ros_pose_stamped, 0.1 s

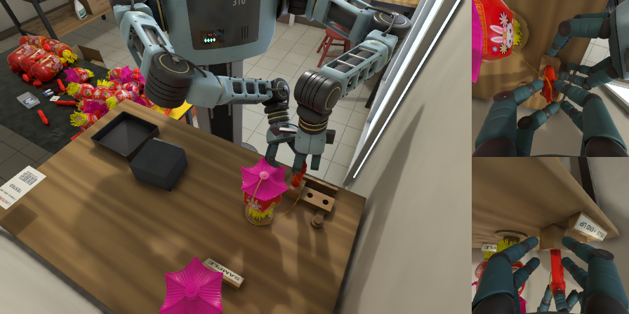R 459 87 857, 79 -3 -62, 4 100 0, 34, tips 19 -25 131, 19 25 131, -19 26 131, -19 -25 131. L 503 109 927, 7 8 -99, -86 51 -2, 13, tips 19 12 130, 19 -18 131, -19 7 127, -19 25 130. Base. Camera 849 -162 1465, -61 15 -78, 26 97 -1
right_pose: {position: {x: 0.4593, y: 0.0873, z: 0.8573}, orientation: {x: 0.016, y: 0.899, z: -0.009, w: 0.438}}
right_gripper: {position: 0.0337}
right_thumb: {thumb_x: 0.0189, thumb_y: -0.0251, thumb_z: 0.1309}
right_index: {index_x: 0.0186, index_y: 0.0248, index_z: 0.1310}
right_middle: {middle_x: -0.0186, middle_y: 0.0255, middle_z: 0.1310}
right_ring: {ring_x: -0.0186, ring_y: -0.0252, ring_z: 0.1310}
left_pose: {position: {x: 0.5026, y: 0.1091, z: 0.9266}, orientation: {x: -0.497, y: 0.866, z: 0.015, w: 0.050}}
left_gripper: {position: 0.0134}
left_thumb: {thumb_x: 0.0189, thumb_y: 0.0119, thumb_z: 0.1299}
left_index: {index_x: 0.0186, index_y: -0.0177, index_z: 0.1312}
left_middle: {middle_x: -0.0186, middle_y: 0.0068, middle_z: 0.1269}
left_ring: {ring_x: -0.0186, ring_y: 0.0245, ring_z: 0.1301}
base: {forward: 0.0000, left: 0.0000, turn_left: 0.000}

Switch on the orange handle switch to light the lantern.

right_pose: {position: {x: 0.4680, y: 0.0829, z: 0.8567}, orientation: {x: 0.016, y: 0.899, z: -0.009, w: 0.437}}
right_gripper: {position: 0.0335}
right_thumb: {thumb_x: 0.0189, thumb_y: -0.0250, thumb_z: 0.1309}
right_index: {index_x: 0.0186, index_y: 0.0247, index_z: 0.1310}
right_middle: {middle_x: -0.0186, middle_y: 0.0251, middle_z: 0.1309}
right_ring: {ring_x: -0.0186, ring_y: -0.0246, ring_z: 0.1311}
left_pose: {position: {x: 0.5030, y: 0.1105, z: 0.9229}, orientation: {x: -0.500, y: 0.864, z: 0.018, w: 0.051}}
left_gripper: {position: 0.0000}
left_thumb: {thumb_x: 0.0186, thumb_y: 0.0076, thumb_z: 0.1287}
left_index: {index_x: 0.0196, index_y: -0.0069, index_z: 0.1279}
left_middle: {middle_x: -0.0186, middle_y: 0.0065, middle_z: 0.1271}
left_ring: {ring_x: -0.0186, ring_y: 0.0249, ring_z: 0.1302}
base: {forward: 0.0000, left: 0.0002, turn_left: 0.000}
